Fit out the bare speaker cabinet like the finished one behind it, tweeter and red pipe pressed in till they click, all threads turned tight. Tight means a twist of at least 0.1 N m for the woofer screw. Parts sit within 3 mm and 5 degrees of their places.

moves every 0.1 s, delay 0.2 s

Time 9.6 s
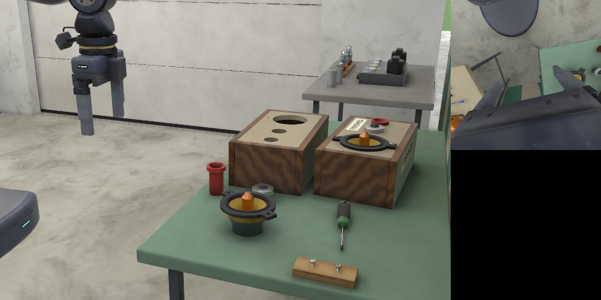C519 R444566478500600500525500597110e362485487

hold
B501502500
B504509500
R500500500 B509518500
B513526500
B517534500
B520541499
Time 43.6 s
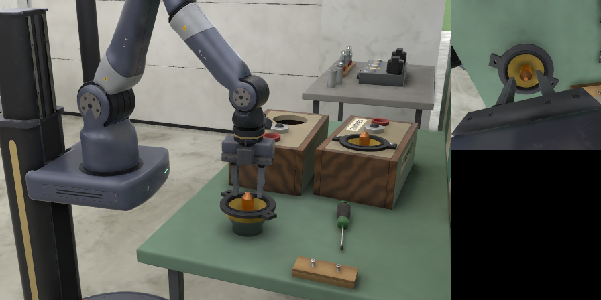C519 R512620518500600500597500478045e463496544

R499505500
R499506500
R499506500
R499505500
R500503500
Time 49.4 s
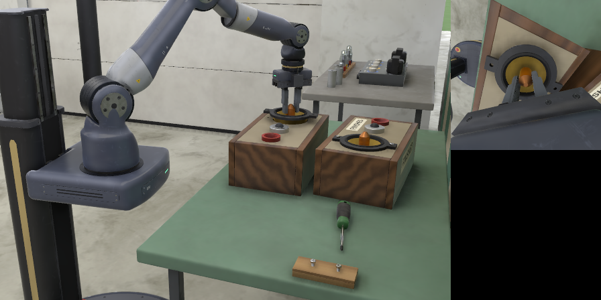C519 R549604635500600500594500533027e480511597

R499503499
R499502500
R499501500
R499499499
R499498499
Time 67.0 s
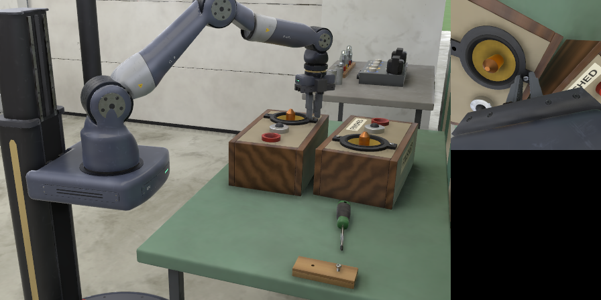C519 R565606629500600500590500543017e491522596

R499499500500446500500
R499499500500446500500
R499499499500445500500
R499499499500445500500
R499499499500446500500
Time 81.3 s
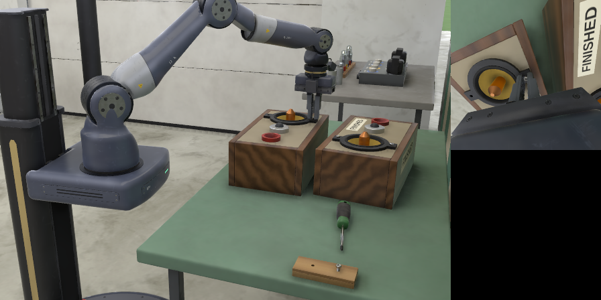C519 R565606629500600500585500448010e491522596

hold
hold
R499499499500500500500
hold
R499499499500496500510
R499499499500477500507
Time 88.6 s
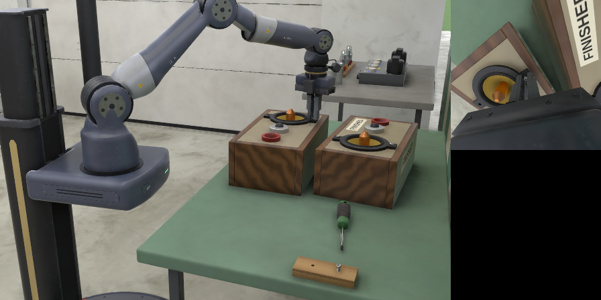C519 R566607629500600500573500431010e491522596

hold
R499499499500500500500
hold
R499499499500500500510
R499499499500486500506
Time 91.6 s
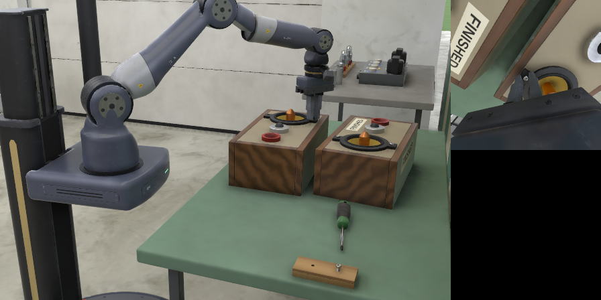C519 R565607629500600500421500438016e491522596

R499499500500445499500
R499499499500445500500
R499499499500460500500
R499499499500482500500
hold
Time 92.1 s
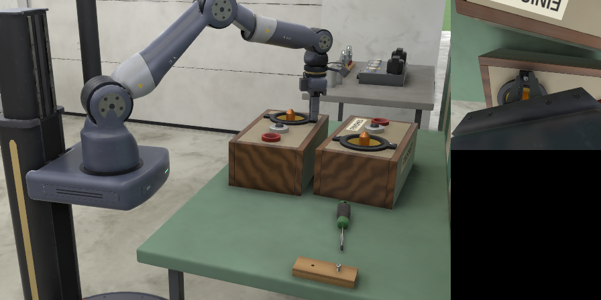C519 R565607629500600500511499401016e491522596

hold
R499499500500500500485
hold
hold
hold
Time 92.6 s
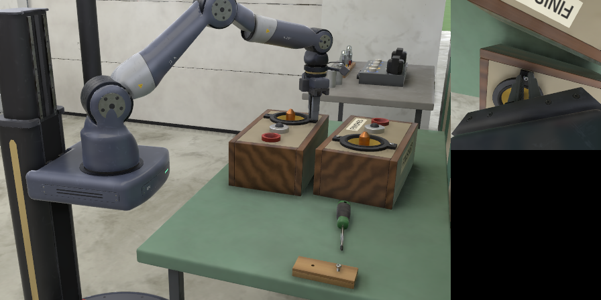C519 R565607629500600499520499402011e491522596

R499499499501506500500
R499499499501526500500
R499499499500545500500
R499499499500553500500
R499499500500555500500
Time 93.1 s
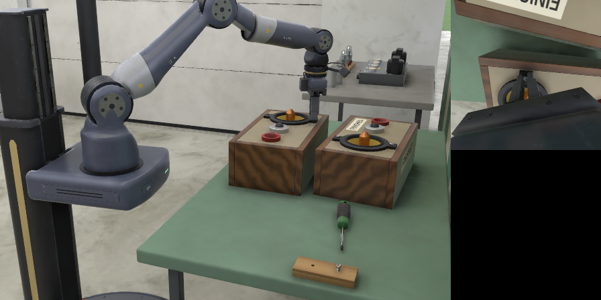C519 R565607629500600500483500401010e491522596

R499499500500555500500
R499499500500554500500
R499499500500555500500
R499499500500555500500
R499499500500555500500
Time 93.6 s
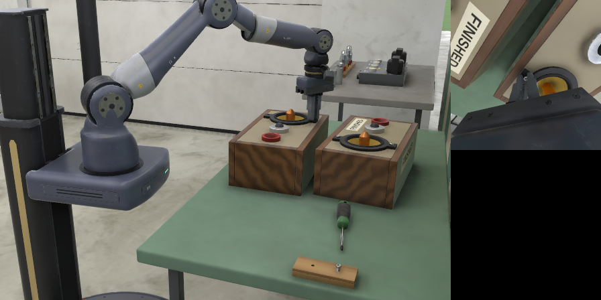C519 R565607629500600500411500455010e491522596

R499499500500555500500
R499499500500554500500
R500499500500555500500
R500499500500555499500
R500499500500554499500
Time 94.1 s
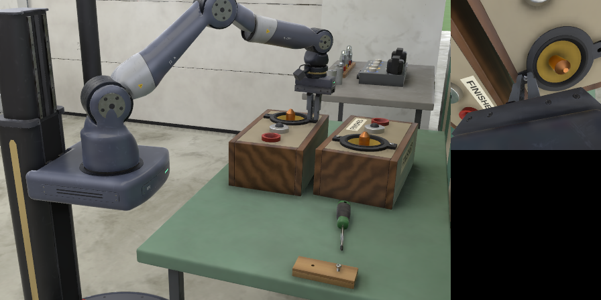C519 R565607629500600500416500555010e491522596

R500499500500555499500
R500499500500555499500
R500499500500555499500
R500499499500555499500
R500499499500555499500
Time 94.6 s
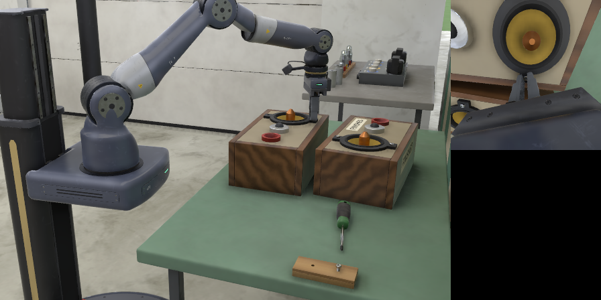C519 R565607629500600499505501600010e491522596

R500499499500555499500
R500499499501554499500
R500499499501555499500
R500499499500556500500
R500499499500554500500
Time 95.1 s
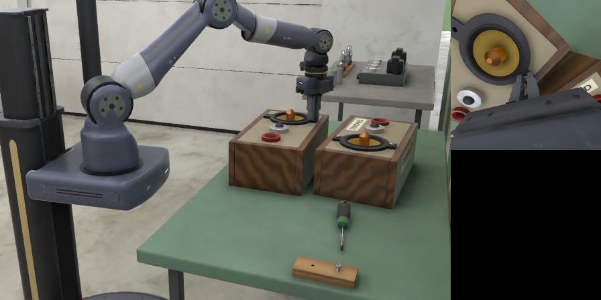C519 R565607629500600500589500546010e491522596

R500499499500555499500
R499499499500556499500
R499499499500555499500
R499499499500550500500
R499499499500529500500
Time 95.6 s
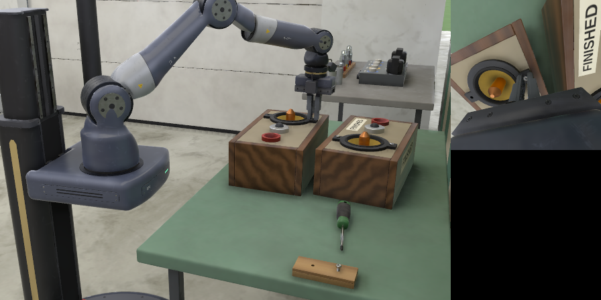C519 R565607629500600500584500446010e491522596

R499499499500509500500
hold
hold
R499499499500477500510
R499499499500454500506
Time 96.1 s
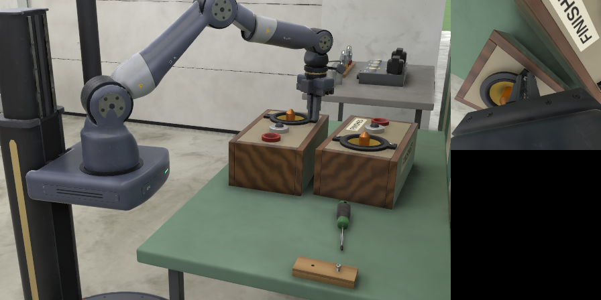C519 R565607629500600500559500420010e491522596

R499499500500446500500
R499499500500445500500
R499499500500445500500
R499499499500445500500
R499499499500445500500
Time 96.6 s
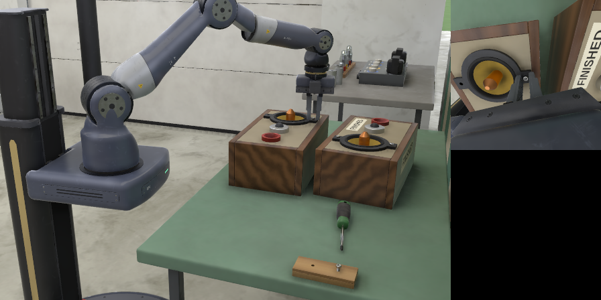C519 R566607629500600500600500493016e491522596

R499499499500445500500
R499499500500445500500
R499499500500446500500
R499499499500445500500
R499498499500445500500
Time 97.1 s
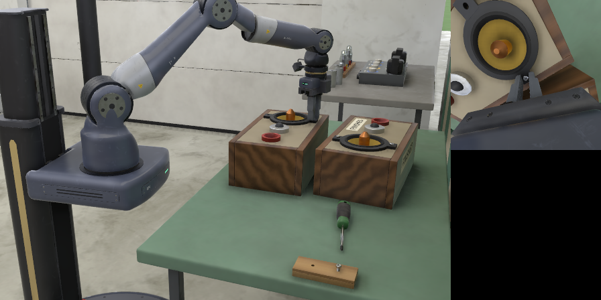C519 R566607629500600499556500583016e491522596

R499498499500446500500
R499499500500445500500
R499500499500444500500
R499499499500445500500
R499499499500445500500
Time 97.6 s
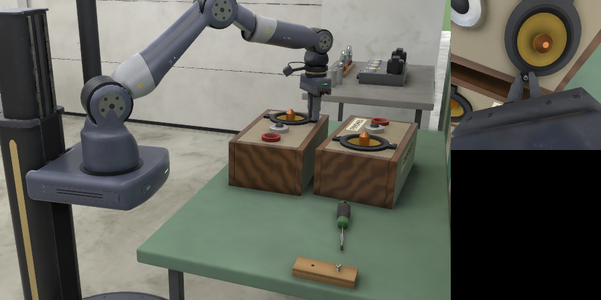C519 R566607629500600499457501590016e491522596

R499499500500445500500
R498499500500446500500
R498499499500445500500
R499499499500446500500
R499499499500445500500
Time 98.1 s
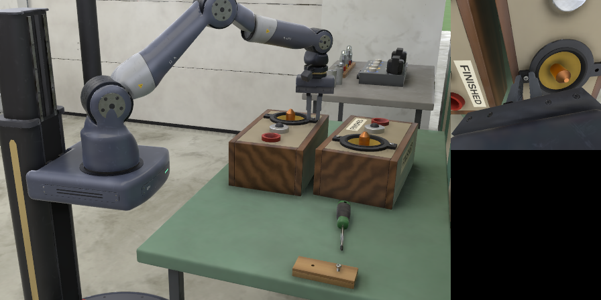C519 R565607629500600500400500508016e491522596

R499499499500445500500
R499499499500445500500
R499499500500446500500
R499499500500445500500
R499499499500445500500
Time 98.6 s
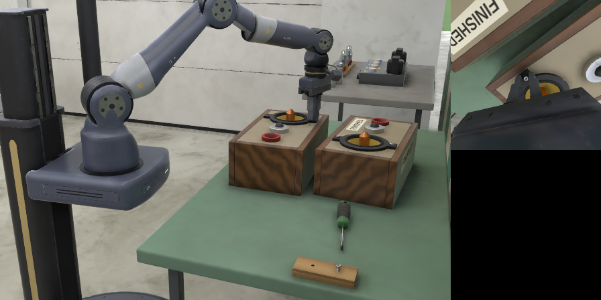C519 R565607629500600500443500418016e491522596

R499499499500449500500
R499499499500469500500
R499499500500489499500
hold
hold
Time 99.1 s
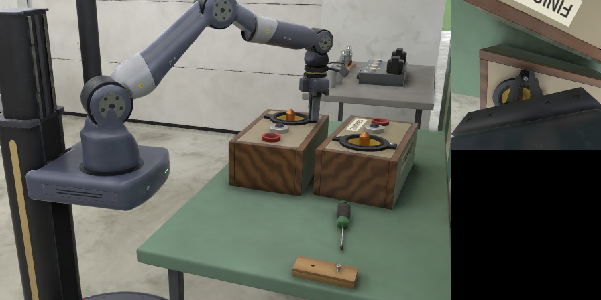C519 R566607629500600499520499402016e491522596

R499499499500500500485
hold
hold
hold
R499499499501504500500
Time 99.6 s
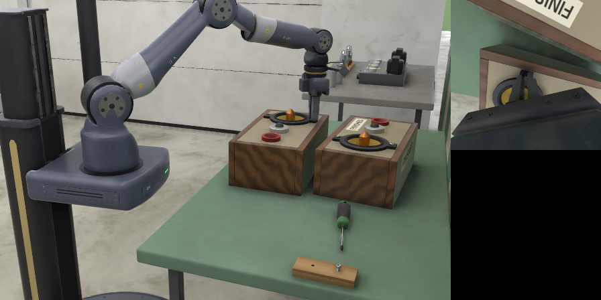C519 R566607629501600499520499402010e491522596

R499499499501523500500
R499499499500543500500
R499499499500551500500
R499499500500553500500
R499499500500554500500
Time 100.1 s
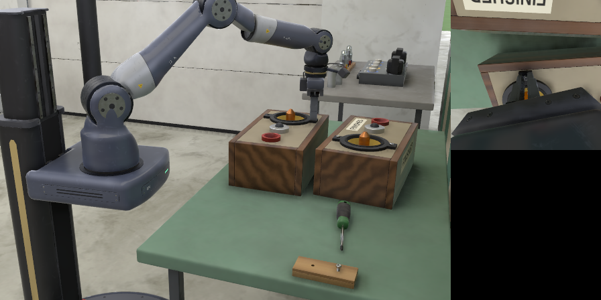C519 R566607629500600500477500403010e491522596

R499499500500553500500
R499499500500552500500
R499499500500554500500
R499499500500553500500
R499499500500554499500
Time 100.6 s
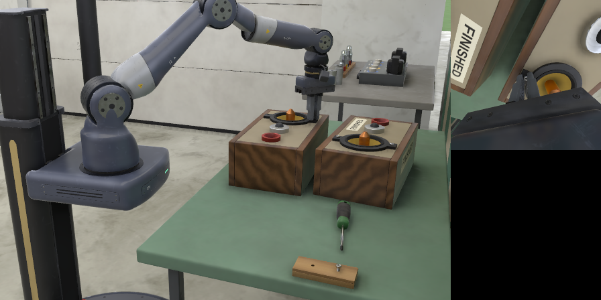C519 R565607629500600499405500468010e491522596

R500499500500554499500
R500499500501553499500
R500499500501553499500
R500499500501553500500
R500499500500553500500
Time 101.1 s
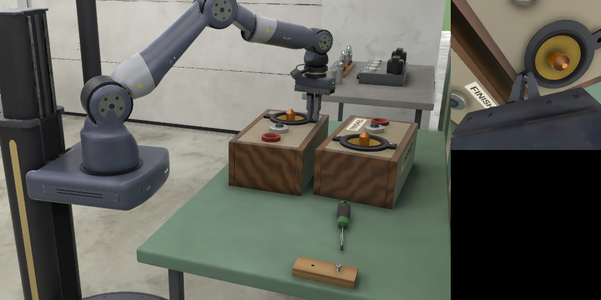C519 R565607629500600499423500564010e491522596

R500499500500554499500
R500499500500554499500
R500499500500554499500
R500499499500554499500
R500499499500551499500
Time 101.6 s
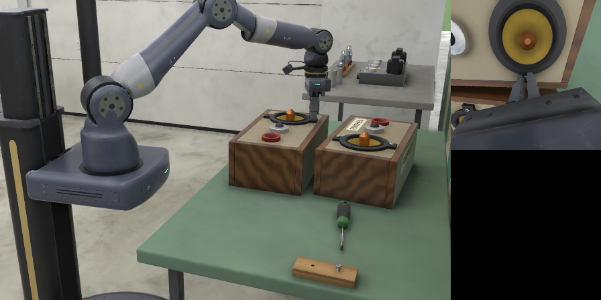C519 R565607629500600500514500599010e491522596

R500499499500540500500
R500499499500528500500
R500499499500518499500
R500499499500511499500
R500499499500506500500
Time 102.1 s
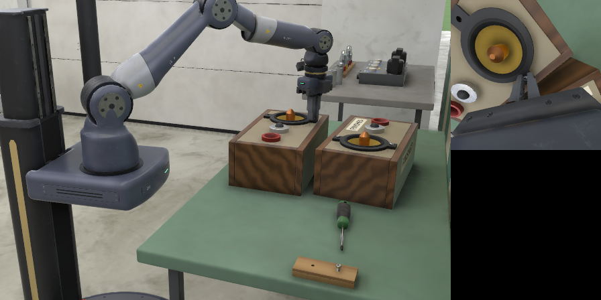C519 R565607629500600500578500563010e491522596

hold
hold
R500499499500512500500
R500499499500523499500
R500499499500521499500
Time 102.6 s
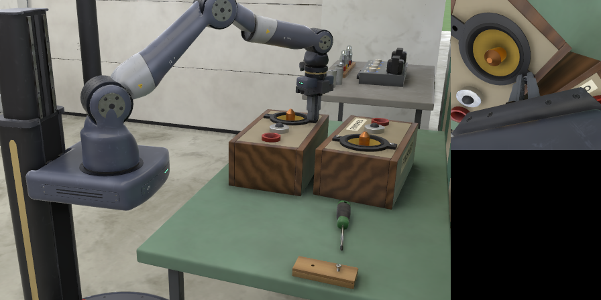C519 R565607629500600500584500555010e491522596

R499499500500513500500
R499499500500506500500
hold
hold
R500499500501500500511
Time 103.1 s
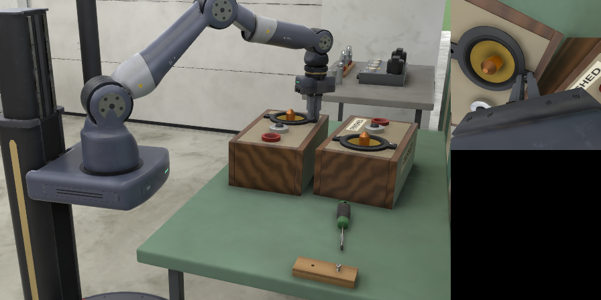C519 R565607629500600499595500531010e491522596

hold
hold
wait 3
R498498499
hold
R499496499
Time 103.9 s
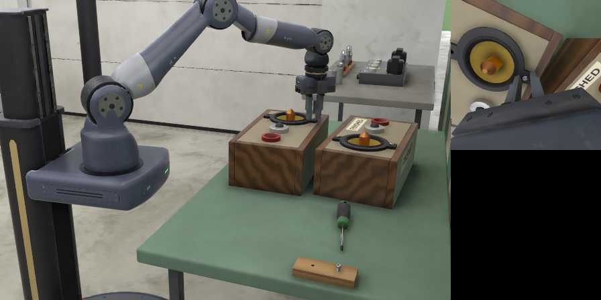C519 R566607629500600500595500531021e492523596

R499487495500497500500
R498477489500493499500
R497475474500489499500
R495479459500486500500
R495486450500485500500
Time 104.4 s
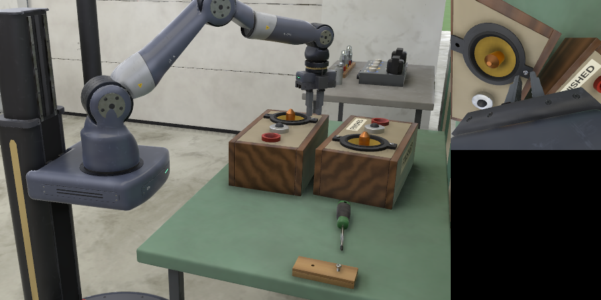C519 R565602627500600500593500536021e490520594

R495493448500484500500
R495498447500483500500
R494500448500482500500
R495502449499482500500
R495504450499482500500
